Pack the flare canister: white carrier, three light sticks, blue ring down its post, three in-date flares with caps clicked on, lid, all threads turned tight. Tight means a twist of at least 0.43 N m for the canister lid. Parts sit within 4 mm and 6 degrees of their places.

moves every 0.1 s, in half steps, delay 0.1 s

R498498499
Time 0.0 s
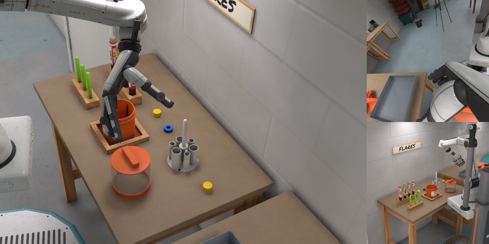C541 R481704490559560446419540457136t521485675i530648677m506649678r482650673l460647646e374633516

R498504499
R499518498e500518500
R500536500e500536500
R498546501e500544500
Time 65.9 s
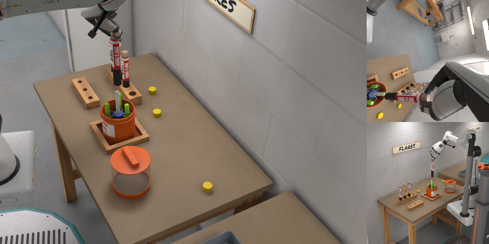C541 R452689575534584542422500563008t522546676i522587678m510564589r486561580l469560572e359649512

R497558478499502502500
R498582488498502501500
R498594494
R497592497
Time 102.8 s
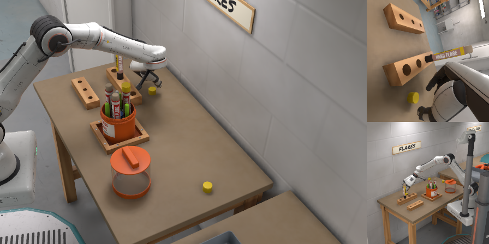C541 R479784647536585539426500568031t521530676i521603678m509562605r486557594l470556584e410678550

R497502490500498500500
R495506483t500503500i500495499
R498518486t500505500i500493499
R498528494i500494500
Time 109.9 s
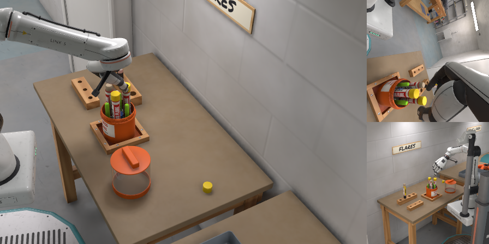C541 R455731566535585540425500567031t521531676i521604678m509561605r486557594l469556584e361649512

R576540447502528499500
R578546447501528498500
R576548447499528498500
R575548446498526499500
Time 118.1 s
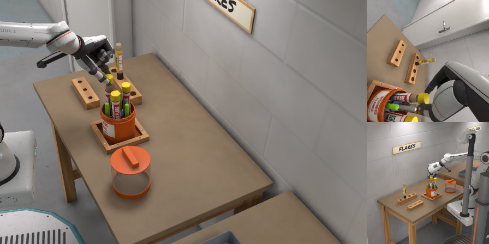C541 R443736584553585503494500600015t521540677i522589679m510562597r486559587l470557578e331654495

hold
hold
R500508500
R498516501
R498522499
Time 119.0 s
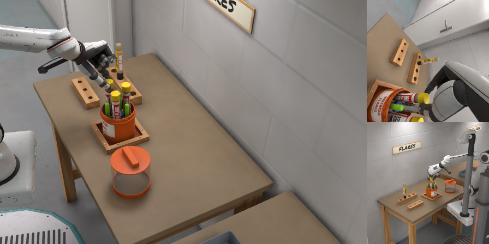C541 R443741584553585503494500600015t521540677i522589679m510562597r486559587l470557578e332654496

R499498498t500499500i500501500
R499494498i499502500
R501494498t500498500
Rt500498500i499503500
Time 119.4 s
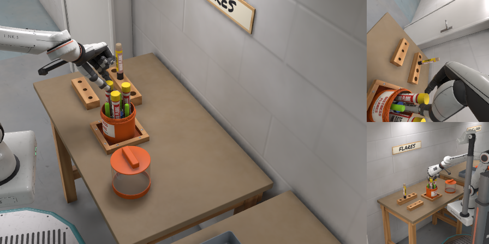C541 R443742584553585503494500600017t521538677i522590679m510562597r486559587l470557578e333654496

Rt500495500i499507500m500500501r500500501l500500501
R500498500t500491499i500511499m500500503r500500503l500499502
Rt500494499r500498504
Rt500499500m499500503r500498504l500500502
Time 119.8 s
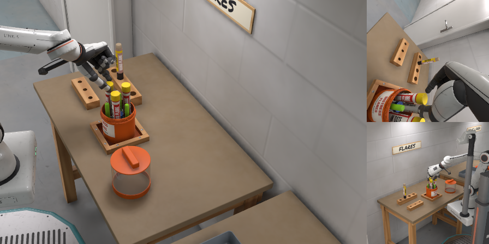C541 R443742584553585503494500600026t521533677i521597679m510562598r486558588l470557579e333654496

R499496498i500501500m499500503r499500503l500500502
R499478498m500500503r500500503l500500502
R501460498502498501500i500499500m500500503l500500502
R503456495506494505500m500500503l501500502
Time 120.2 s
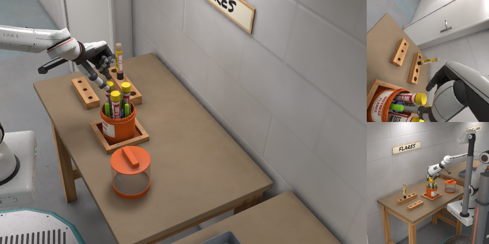C541 R443740584553585503494500600029t521531677i521602678m509562602r486557592l469556582e332654496

R504464493511488507500
R505474490516482510500l501499501
R507484489519478513500l500499501
R509490489519476513500
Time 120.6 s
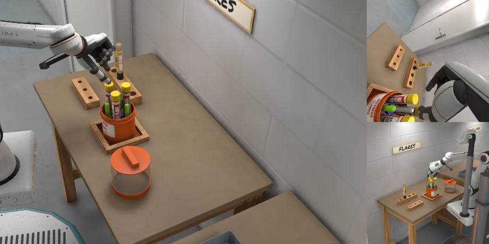C541 R443732584549586514485492599029t521532677i521602678m509561605r486557594l470556584e331654500

R510492491518478511500
R508496493514484510500
R505498494509490508500
R503500497506494505500
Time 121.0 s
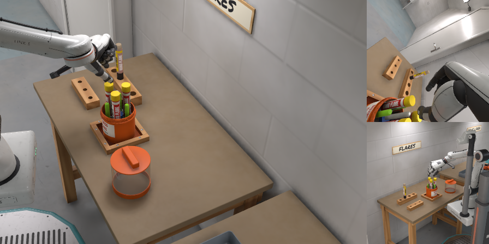C541 R444730583538586533471478593029t521532677i521602678m509561605r486557594l470555584e338651507

hold
R499500498
hold
hold
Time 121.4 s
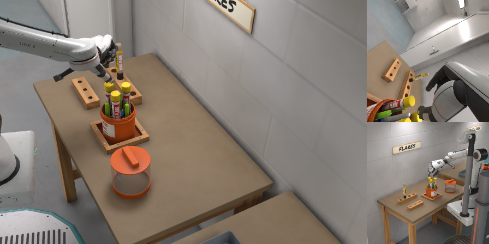C541 R444730583536586536469475592029t521532677i521602678m509561605r486557594l470555585e340651508

hold
Rt506503500i500505500m500500502
Rt539520497i500529499m499499520r499499507l501500502
Rt567549480i505566487m496540564r497514549l500500520
Rt565575456i509586465m495615562r491574576l489532557
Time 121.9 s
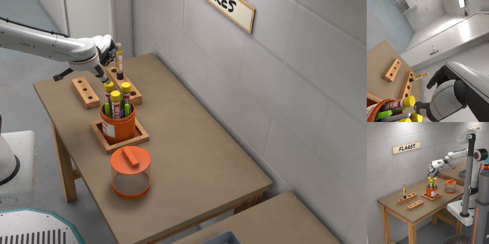C541 R444730583536586536469475592027t548543676i521622678m508560620r486555600l470555587e340651508

Rt528585440i515563466m499643519r490636541l475591551
Rt492568447i511528480m501604479r493622497l473608516
Rt484535472i507512488m502541476l483581478
Rt491509495i500501499m501507494r500516488l496531480
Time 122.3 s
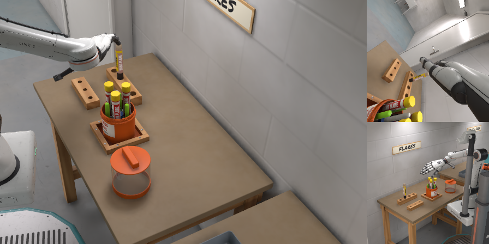C541 R444730583536586536469475592042t591640609i536698644m506707656r476690653l444654638e340651508

Rt499488510i491471524m499470517r500490507
Rt490469519i487422542m499403521r503437524l502477514
Rt473453516i489386531m502365473r508378495l515417517
Rt451446501i496409510m504396435r509383442l524391476
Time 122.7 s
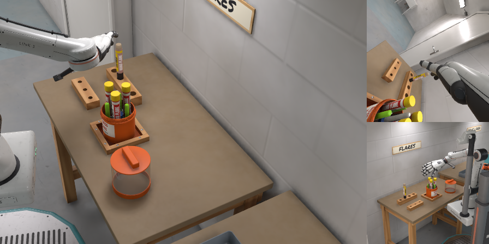C541 R444730583536586535469475592000t588622622i525646677m505637677r478651669l444654637e340651508

Rt446443495i501451497m504456438r506435425l519420443
Rt445442493i501485497l514472452
Rt451443488i500494499m500499491l504497482
Rt454444486i499496499m500500497r500500497l501500493
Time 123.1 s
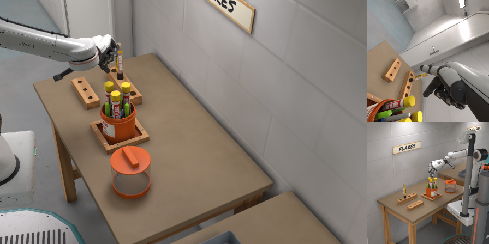C541 R444730583536586536469475592000t579620630i523580680m509562608r486557596l468555591e340651508

R500506500t455444485i498497499
R499518498t480441476i498496499
R501528498t487459494i498496499
R501530498500502500500t488477500i497505501
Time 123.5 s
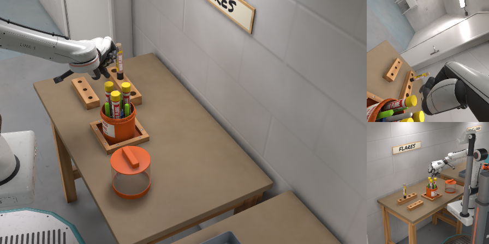C541 R444732583536586536469475592000t546584617i526560674m509562606r486557594l468555585e341651508

R500526500t488479498i495510503
R498526501t488479501i495513503
R499526498t488480501i494517506
R499522498i493517506
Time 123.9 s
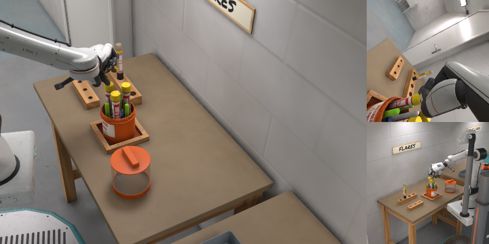C541 R444739583536586535470475592000t546580616i527553671m509562606r486557594l468555585e343650509

R499520498t488480502i493519504
R499526498i493521504
R499528498t489479503i492524504
R498530499i492525503
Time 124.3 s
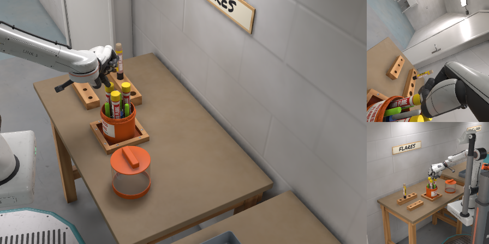C541 R444739582537586535470475592000t544576618i527554670m509562606r486557594l468555585e344650509

R498522501t495492499i493520504
R499508504t498499498i492520506
R501496504t497501497i494511504
R501484502t497501498
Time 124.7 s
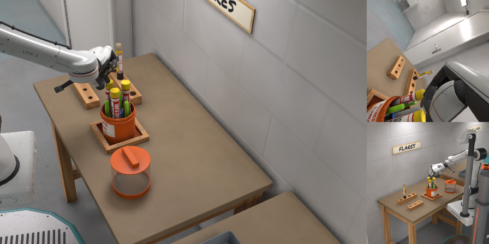C541 R444740582536586535470475592000t534560617i523580675m509562606r486557594l468555585e344650509

R516472499i497495498
R543470497t498501499i497493497
R564484497t499501499
R570502497t499501499i496495498
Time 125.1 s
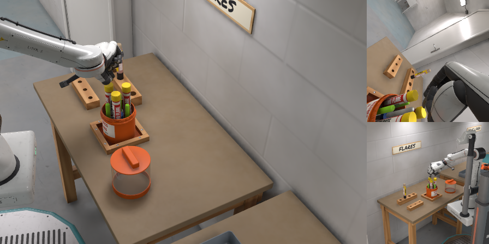C541 R450735582536586535470475592000t531561616i524577674m509562606r486557594l468555585e346650509

R554516498i496497499
R527524498
R504524499t500500499i496498499
R497522497
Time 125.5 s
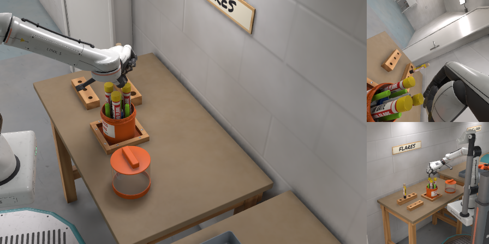C541 R460739582535587535470475592000t531562615i524574674m509562606r486557594l468555585e359649512

R498518499499500498500t500501499
R498522499i496498499
R498524499i496497498
Rt499500500i496496498
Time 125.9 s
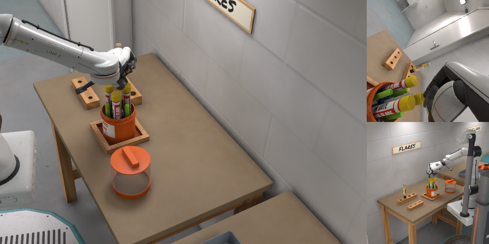C541 R460740582537586536469475592000t531563614i524575674m509562606r486557594l468555585e359649512

R498518499i497493497
R498508499i498489496
R498494499i498486495
R499482498i500486494
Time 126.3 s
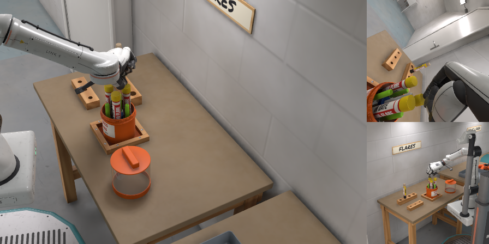C541 R459740582536586536470475592000t530563614i525570672m509562606r486557594l468555585e359649512

R491472484i497492497
R475470460i494507502
R465482442i493513505
R462500436i494511504
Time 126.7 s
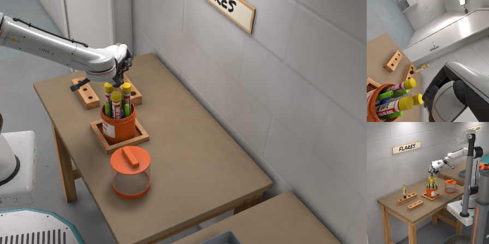C541 R456735577536586535469475592000t530563614i526566671m509562606r486557594l468555585e354649511

R470516451i495503501
R487526477i496500499
R498528494
R500524500
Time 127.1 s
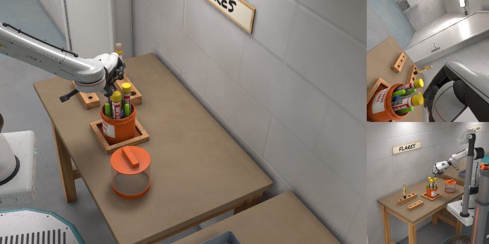C541 R451738569537586536469475592000t530563614i524572673m509562606r486557594l468555585e348649511

R498520499
R498522499
R499524498i496498499
hold
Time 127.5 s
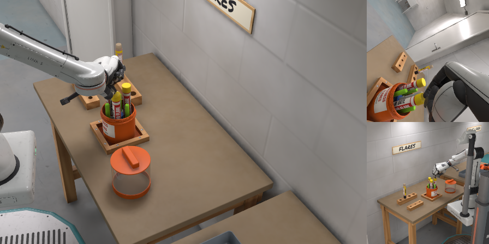C541 R451740569537586536470475592000t530563614i524573673m509562606r486557594l468555585e349649511

R498516501i497495498
R498506501i497492497
R500492500i498488495
R502480499i499488495
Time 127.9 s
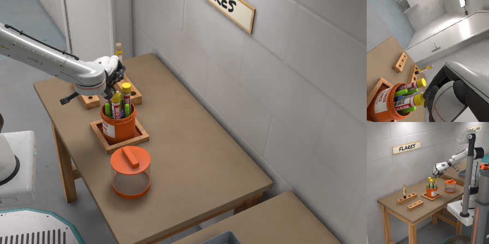C541 R451740568536586535470475592000t530563614i525569671m509562606r486557594l468555585e349649511

R500462500i496496498
R498446501i495506502
R500442500i494510504
R499456498
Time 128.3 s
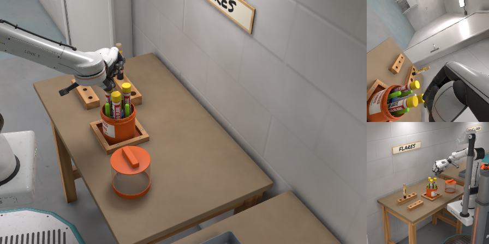C541 R451731569536586535470475592000t530563614i525567671m509562606r486557594l468555585e346650511

R499474498i495503501
R502488499
hold
R499500498
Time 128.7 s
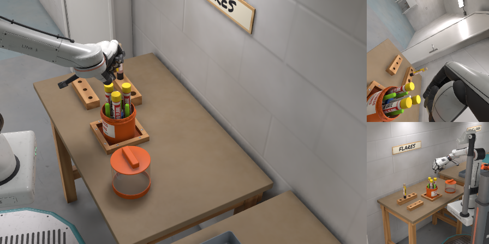C541 R451726569536586535469476592000t530563614i524572673m509562606r486557594l468555585e344650511

hold
Rt500500503i495505501m500500501
Rt499498525i494523505m499501516r500498507l500500501
Rt496474554i493544505m498514544r499501534l501497520
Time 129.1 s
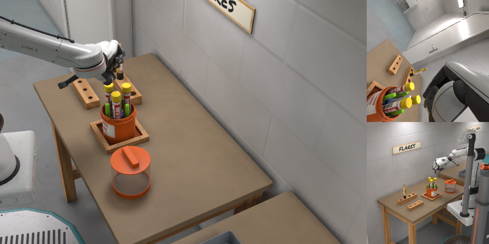C541 R451726568536586535469475592000t530563617i524575674m509562607r486557594l468555585e344650511

Rt493442556i498558500m497554564r497538570l498514554
Rt494429532i501551495m498581550r496576567l491559565
Ri503531495m499568523r498586537l491587538
Rt499477498i500516496m501534503r500554507l493572504
